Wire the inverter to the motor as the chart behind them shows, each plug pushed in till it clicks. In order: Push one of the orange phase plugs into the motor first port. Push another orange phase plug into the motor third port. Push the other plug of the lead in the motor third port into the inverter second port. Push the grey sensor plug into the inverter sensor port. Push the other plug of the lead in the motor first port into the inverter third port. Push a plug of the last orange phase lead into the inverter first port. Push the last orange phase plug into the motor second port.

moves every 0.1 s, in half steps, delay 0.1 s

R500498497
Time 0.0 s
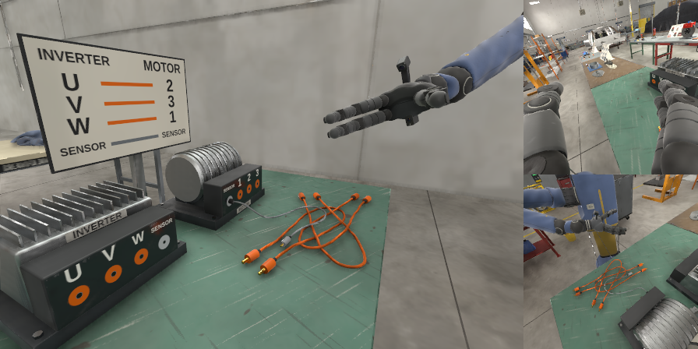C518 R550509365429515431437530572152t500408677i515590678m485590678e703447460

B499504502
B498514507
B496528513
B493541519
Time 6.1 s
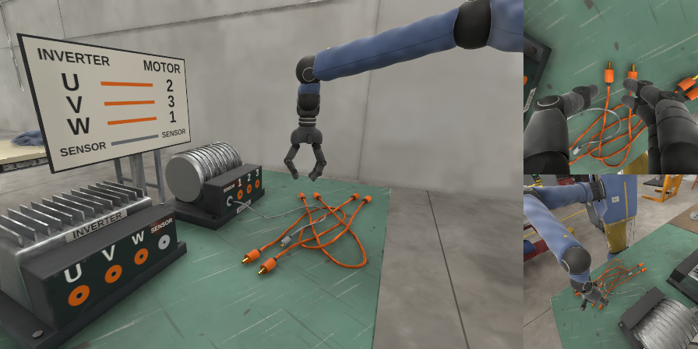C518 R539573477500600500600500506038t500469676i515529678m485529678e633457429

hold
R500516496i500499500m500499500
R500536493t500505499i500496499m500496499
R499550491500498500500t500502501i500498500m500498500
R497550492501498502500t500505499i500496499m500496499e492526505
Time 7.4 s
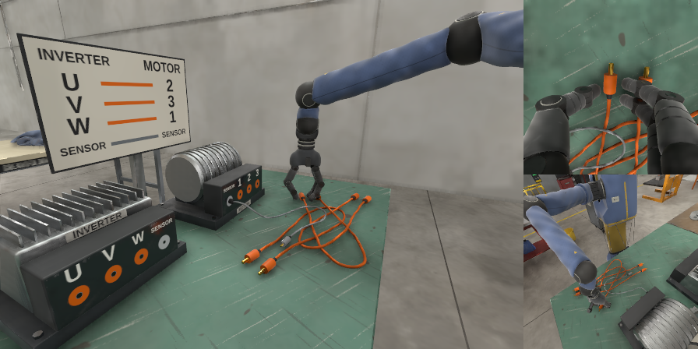C518 R539592476500600500600500507033t500472676i515527678m485527678e631466431

hold
R501500497
R501504497
R501506497
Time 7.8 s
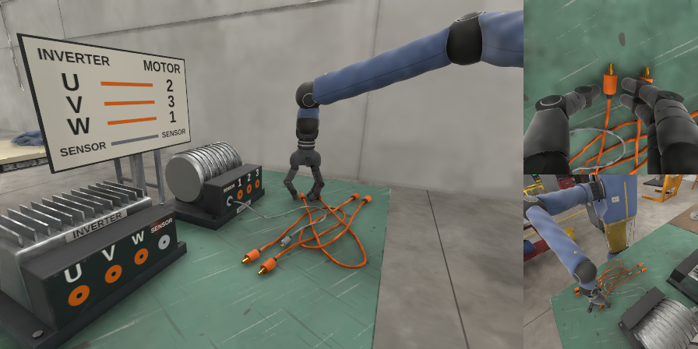C518 R539593476500600500600500507033t500472676i515527678m485527678e632466431

R501506497
R501496497
R500496496
hold
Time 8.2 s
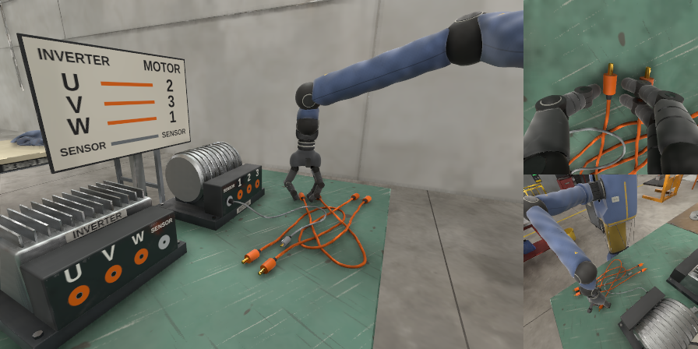C518 R539593476500600500600500507033t500472676i515527678m485527678e631466431

hold
hold
hold
R497496499t500505500i500495500m500495500
R497496502
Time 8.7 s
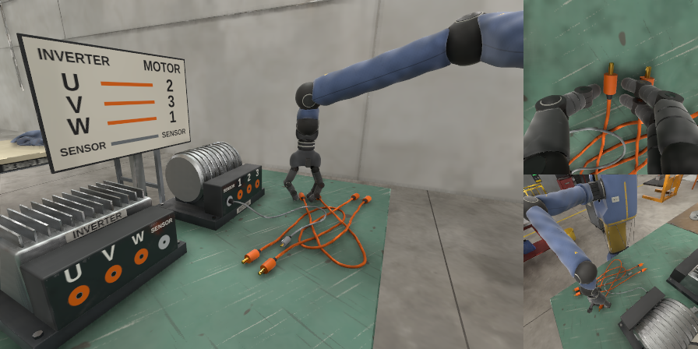C518 R539593475500600500600500507033t500472676i515527678m485527678e631466431

R496496500t500505500i500495500m500495500
Rt500505500i500495500m500495500
Rt500505500i500495500m500495500
Rt500505500i500495500m500495500
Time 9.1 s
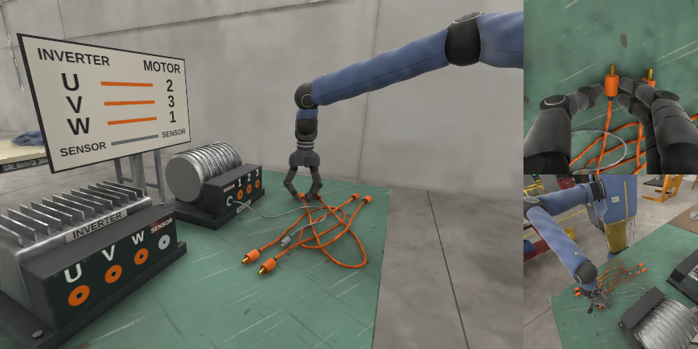C518 R538593476500600500600500507021t500478676i515521678m485521678e631466431

Rt500499500i500500499m500495500
Ri500500499m500495500
Rm500495500
Rm500495500
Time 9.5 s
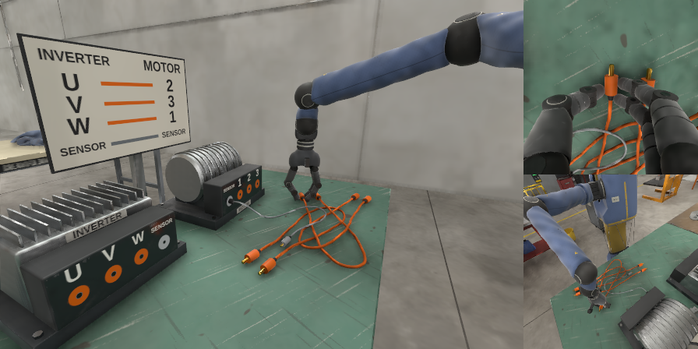C518 R538593476500600500600500507017t500478677i515520678m485515678e631466431

Rt500507498i500496499m500496498
Rt500519493i500487496m500489495
Rt500528487i500479492m500480490
Rt500530485i500477490m500477489
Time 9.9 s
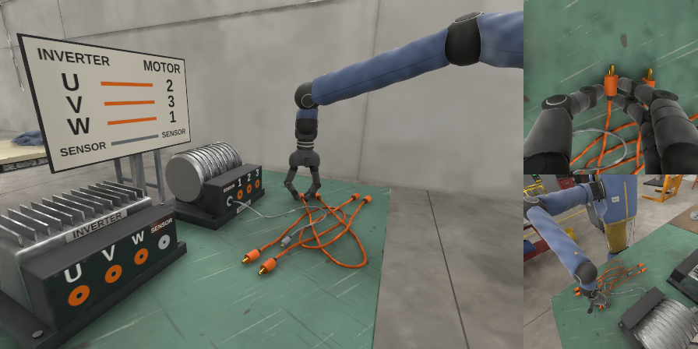C518 R538593476500600500600500507014t500480676i515519678m485513678e631466431

R502496499
hold
hold
R501496497
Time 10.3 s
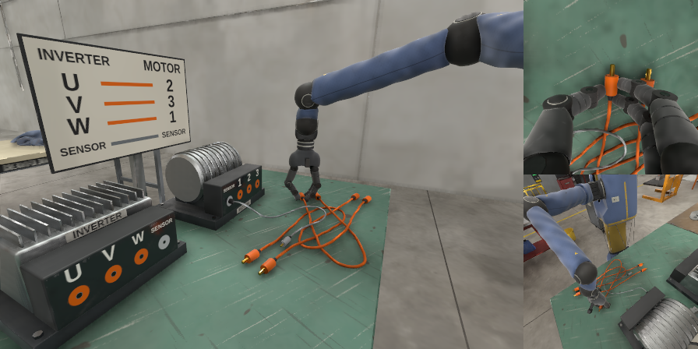C518 R538593476500600500600500507012t500481676i515519678m485513678e631466431

hold
hold
hold
R498470494501500502500
R497442492508500505500
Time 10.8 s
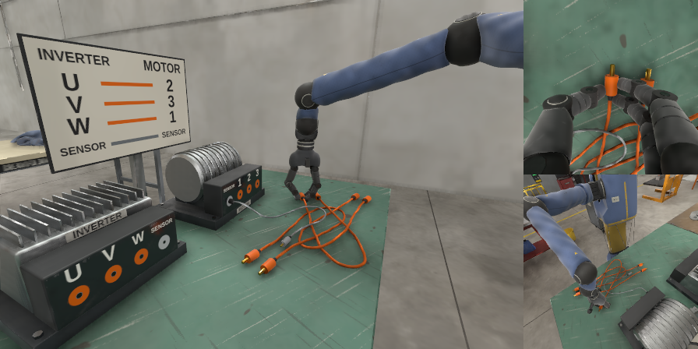C518 R539593476500600500600500507012t500481676i515519678m485513678e631466431

R497410488525490513500
R496394483541480519500
R497388481550474523500e616470493
R493390478553472523500e612494493
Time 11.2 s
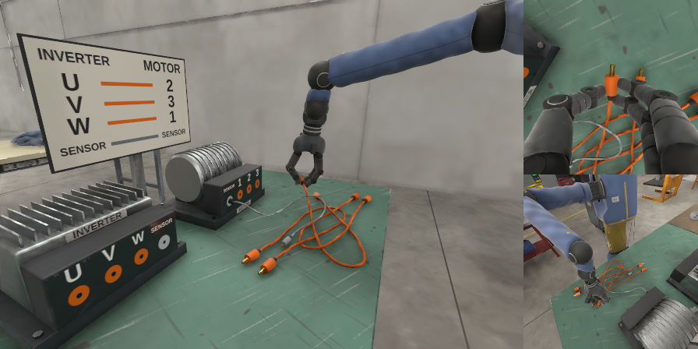C518 R537574475489597520598508517012t500481676i515519678m485513678e644458430

R489392476547472518500
R482390471540472510500
R471392462524472501500
R463398453512472493500e490454488
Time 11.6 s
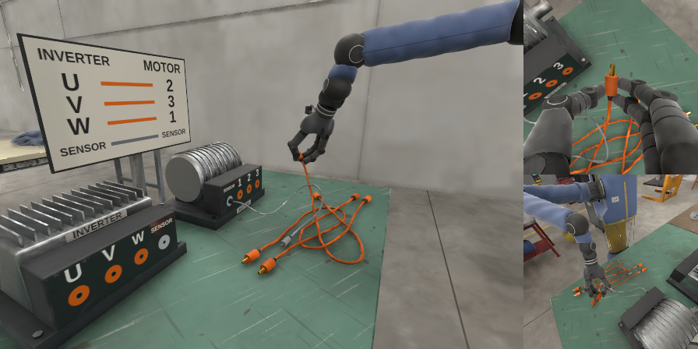C518 R534552470472585545591509539012t500481676i515519678m485513678e662454427

R452414438505472490500e466450488
R441432426505472490500e456456490
R435462416505472492500e446470494
R430488412505470492500e441480497
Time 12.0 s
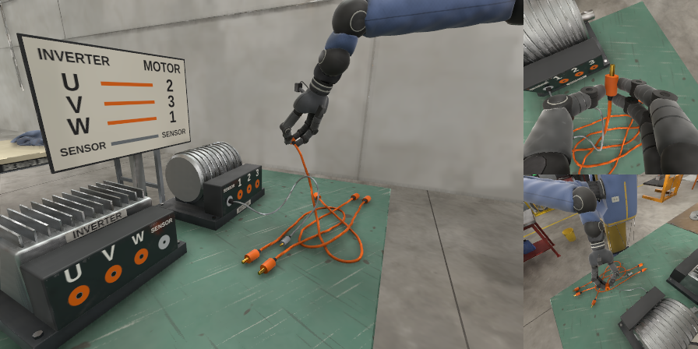C518 R525537459469585544583502555012t500481676i515519678m485513678e658444425

R430522416505470492500e437496502
R432546427505470492500e435512506
R441574445501470494500e448532512
R449590461498468497500
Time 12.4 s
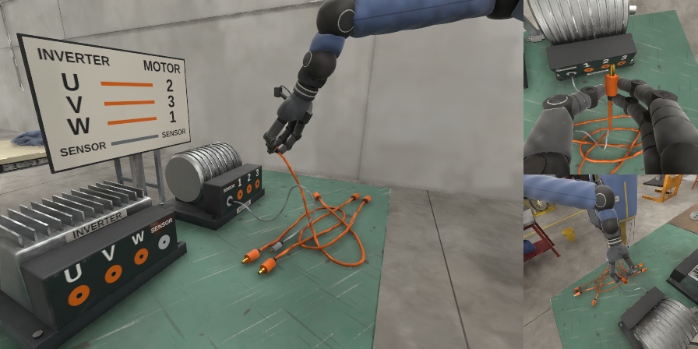C518 R509542442465585539568494573012t500481676i515519678m485513678e644441424

R463602479493468497500
R472606489492468498500
R480600498491476501500e497568518
R485590502492484503500e500556514
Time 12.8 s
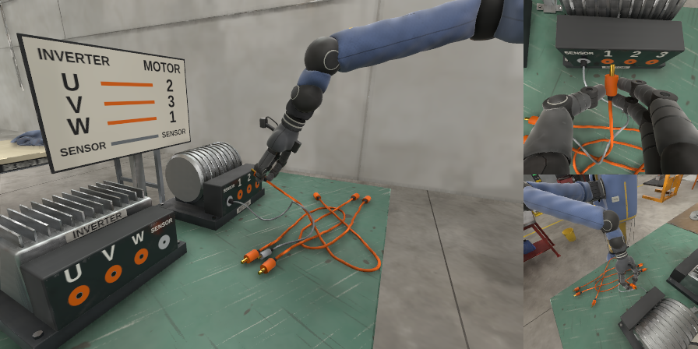C518 R501564437460588527550496587012t500481676i515519678m485513678e638452428

R488570503492492503500e496550512
R492550503e496540509
R498524501
R502506499
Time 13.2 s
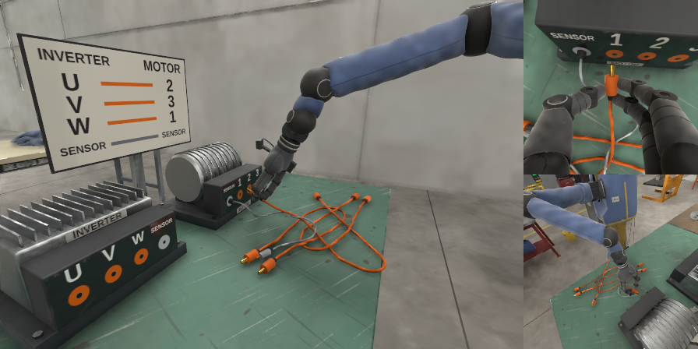C518 R499578438458588521545500589012t500481676i515519678m485513678e635461430

hold
hold
R499498498
R494498502495500492500
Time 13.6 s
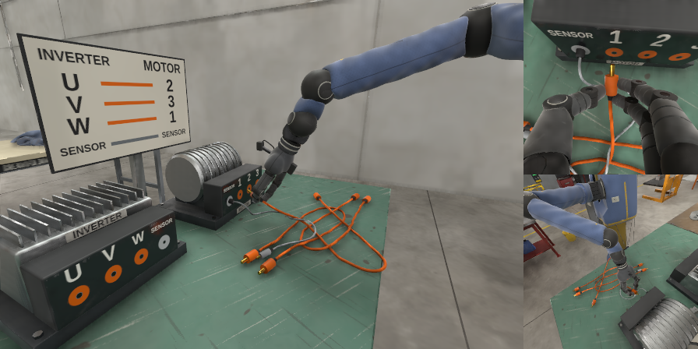C518 R499578438458588521545500589012t500481676i515519678m485513678e636462430

R490496504491500482500
R486494504489500476500
R486494504488502474500
R489494505488502474500
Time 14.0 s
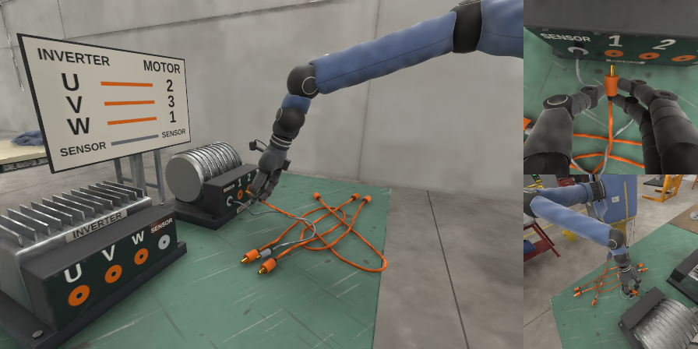C518 R497578439469594515545500589012t500481676i515519678m485513678e627459429

R489494505488502474500
R489494505488500474500
R486496504488500474500
R486496504489500476500
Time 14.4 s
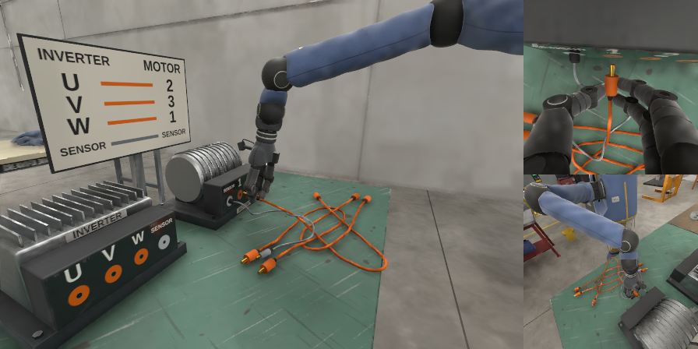C518 R495578441486599507546500589012t500481676i515519678m485513678e612456425

R486496504491502478500
R488494503493502485500
R489496502
R492496503501500497500
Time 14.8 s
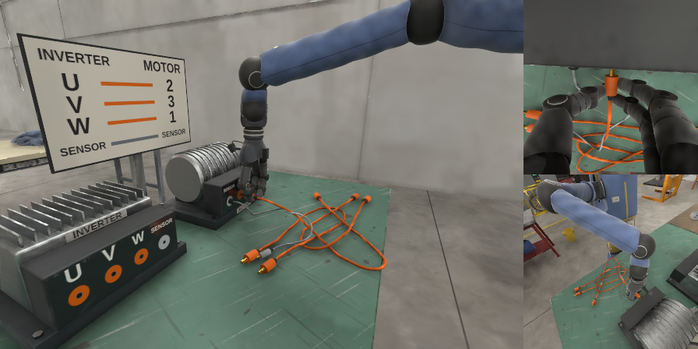C518 R493578442498600500546500589012t500481676i515519678m485513678e597456420

R491496501
R488498500
R489498502
R489496505
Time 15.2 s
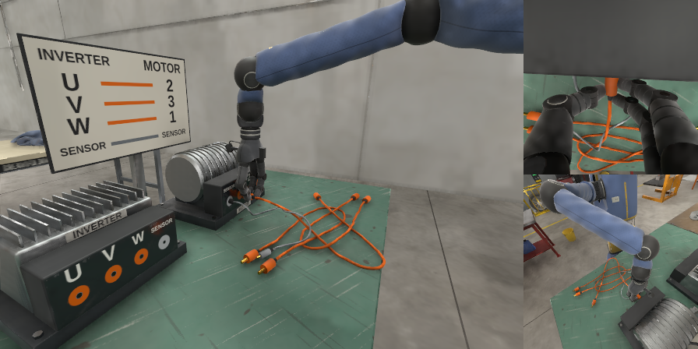C518 R491578443500600500546500589012t500481676i515519678m485513678e593456419

R488496503
R488496503
R488496503
R486496504
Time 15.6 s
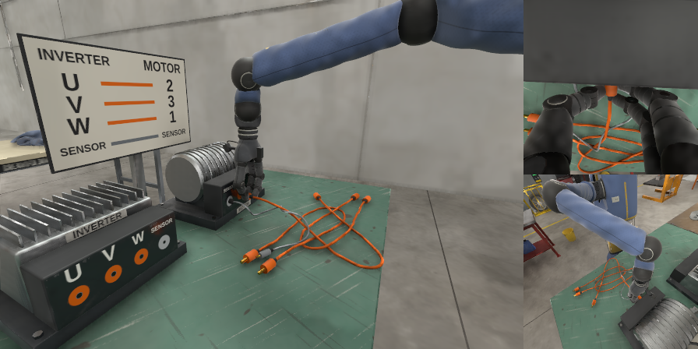C518 R489578444500600500546500589012t500481676i515518678m485513678e591457418

R484496505
R484496505
R488496503
R494494502
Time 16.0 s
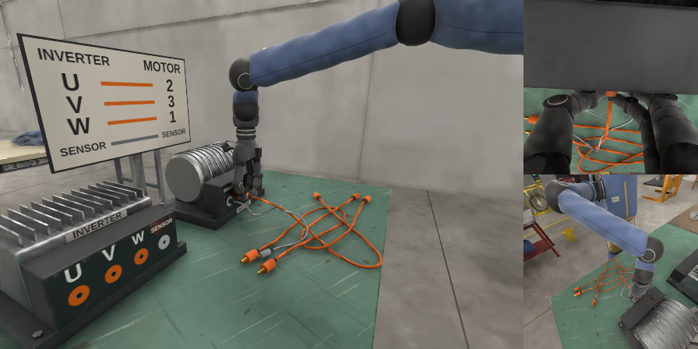C518 R488578444500600500546500589012t500481676i515518677m485513678e589457418

R497494499
R501496497
R502494496
hold
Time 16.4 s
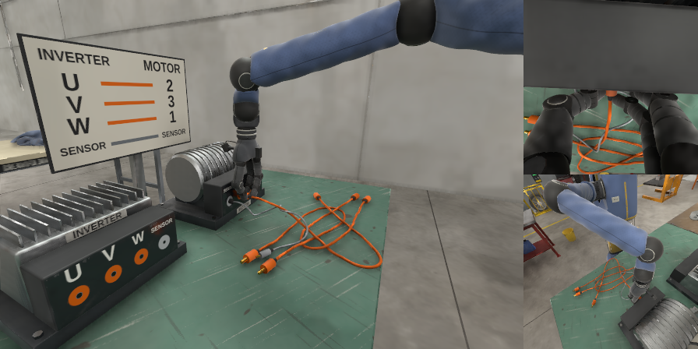C518 R488578444500600500546500589012t500481676i515518677m485513678e590457418

hold
Rt500528486i500478491m500478489
Rt500518492i500486495m500488494
Rt500500498i500501499m500505498
Rt500489500i500510500m500515500
R501496497t500487501i500511500m500517500
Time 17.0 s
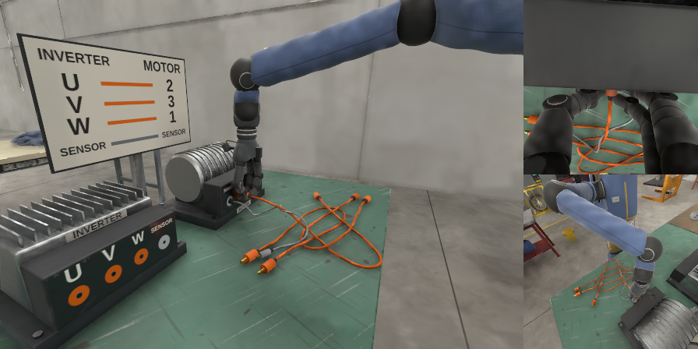C518 R488578444499600501546500589013t500481676i515519678m485514678e591457418

Rt500488502i500510501
Rt500496501i500504501m500505501
hold
Ri500499500
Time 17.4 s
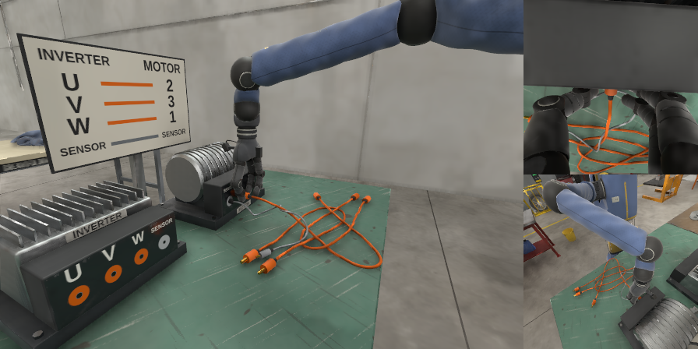C518 R488578444499600501546500589040t500468677i515530678m485530678e591457418

Rm500499500
R502492496
R507470493502500503500
R519446488506500506500
R541436479514502515500e588458520
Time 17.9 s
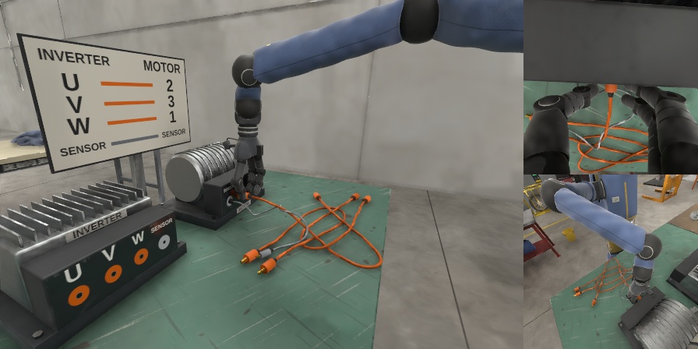C518 R489575444498600502546500589039t500469677i515530678m485530678e592455419

R558438468522506524500
R558452454522520531500
R544470439517538534500
R525490427509552537500
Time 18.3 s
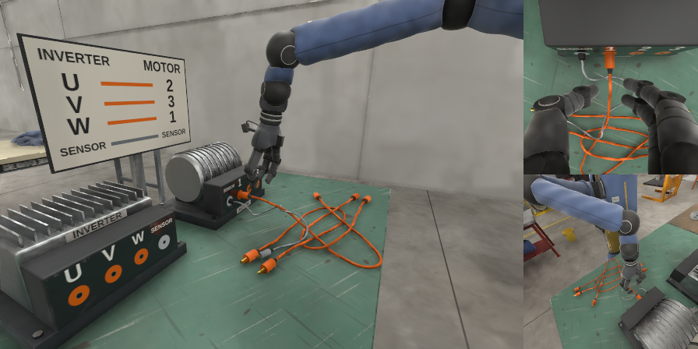C518 R500564437482597517556496583039t500469677i515530678m485530678e616447423

R506498420504556540500
R495502418496556535500e518522510
R489502415487556532500e496518505
R483502414478556526500e478516502
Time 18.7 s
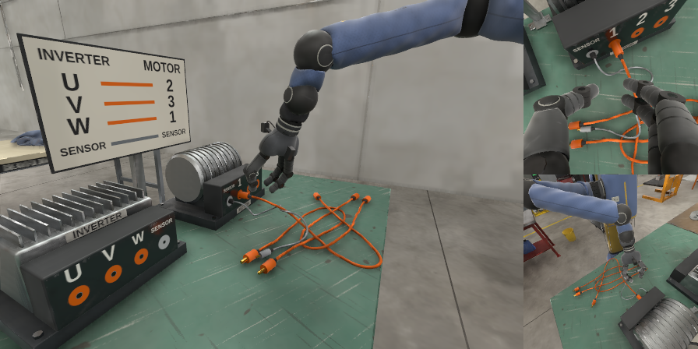C518 R501563423468590529580510559039t500469677i515530678m485530678e626451426

R481504415472556520500e468520501
R479506419466556510500e453516497
R478508421462556500500e440510491
R476510425461556491500e427506485
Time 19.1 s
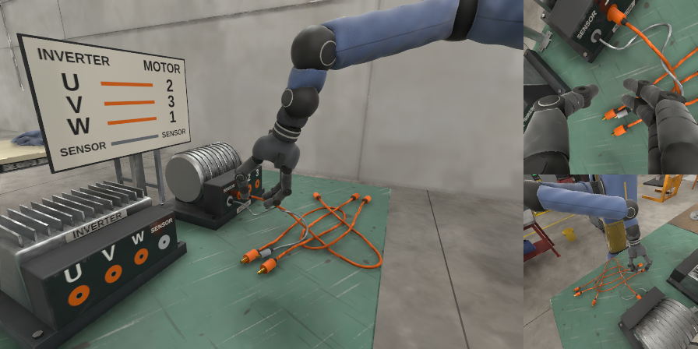C518 R496565404467591524594530513039t500469677i515530678m485530678e619453426

R478516428463554483500
R479524433466554479500e415512478
R480532435469556477500e412498470
R482536442474554478500e416498468
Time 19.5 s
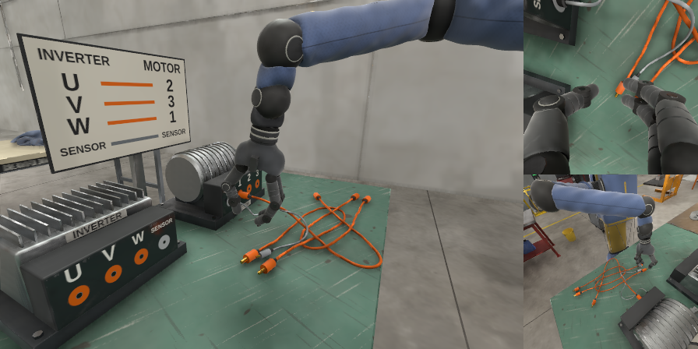C518 R492569390485598510593517468039t500469677i515530678m485530678e603454422

R484538449483552480500e422496467
R489538460489540486500e441500474
R491534468495524492500
R497520481498510497500
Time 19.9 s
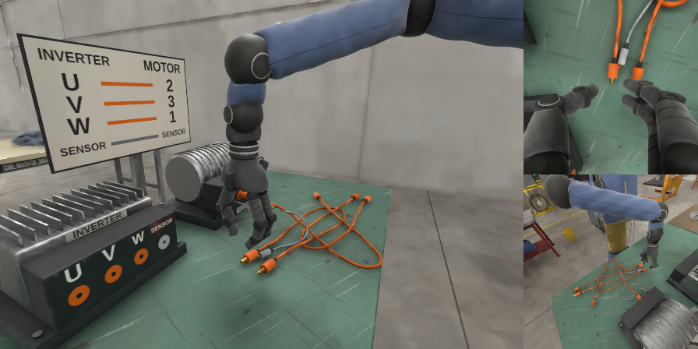C518 R490578380499600500579501438039t500469677i515530678m485530678e587453415

R501508490
R500498496
hold
R498496497500500500500
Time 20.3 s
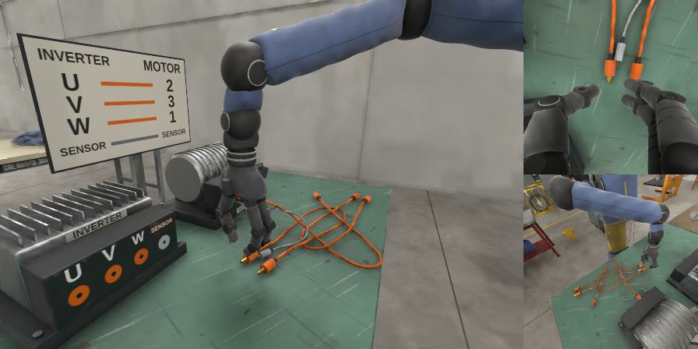C518 R489580378500600500577500436039t500469677i515530678m485530678e584454415

R501498497
hold
R502500499
hold
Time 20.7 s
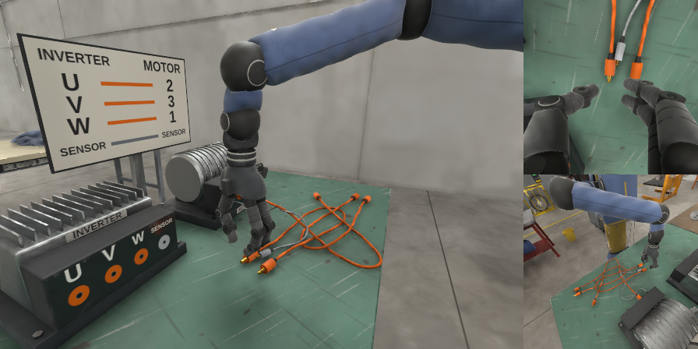C518 R489580378500600500577500436039t500469677i515530678m485530678e584455415

hold
hold
R502510506500502500500t500505500i500495500m500495500
R503524512t500508498i500494499m500494499
R505536511500502500500t500503500i500497500m500497500
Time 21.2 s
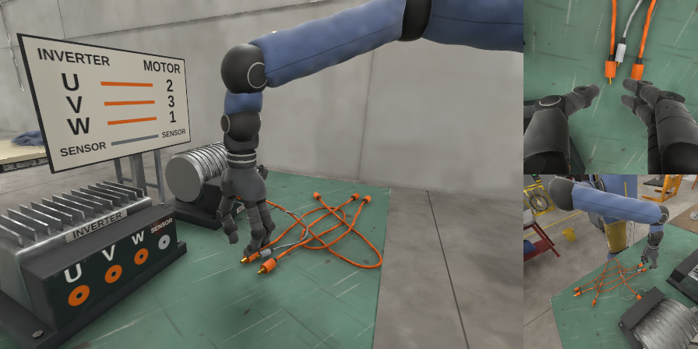C518 R490582379500600500576500436034t500471677i515527678m485527678e584455415

R503538508501504502500t500507498i500494498m500494498
R506540506t500514495i500488496m500488496
R507536507t500499501i500500501m500500501
R517522515i500504502m500504502
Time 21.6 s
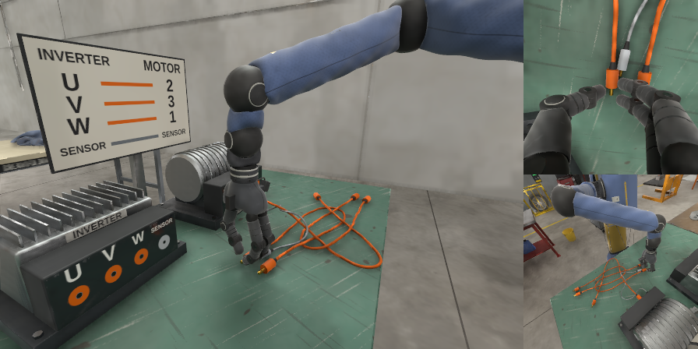C518 R490590381500600500575500434018t500480674i515520676m485520676e584461417

R525508524t500491503i500507502
R528500529i500504501e529498512
R524496527t500499500i500503501
R521498522m500501500
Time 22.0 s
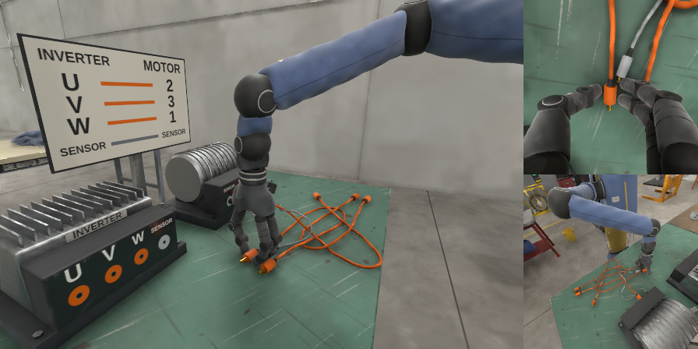C518 R495593387499600500575500434028t500474677i515525678m485524678e589462419

R515498516
R508498509502500499500
R503498501i500501500
R494498487
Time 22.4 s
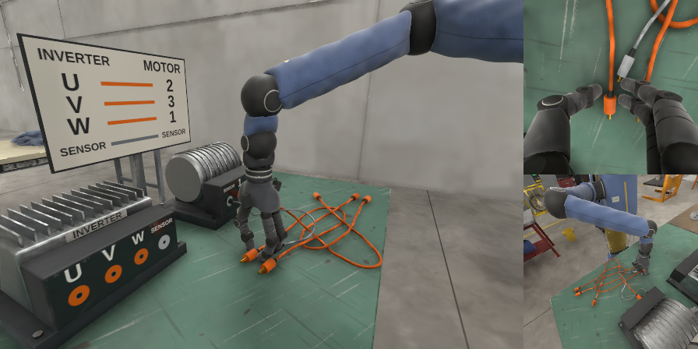C518 R498593390500600500575500434029t500474677i515525678m485524678e593462420

R487500480
R487500480
R490500485
R495502492
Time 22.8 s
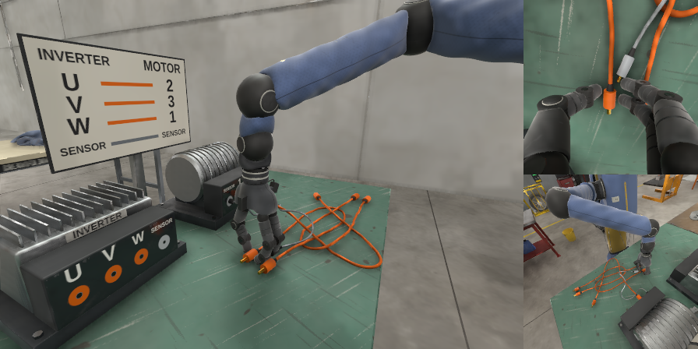C518 R496593387500600500575500434028t500474677i515525678m485524678e590462419

Ri500500501
hold
hold
hold
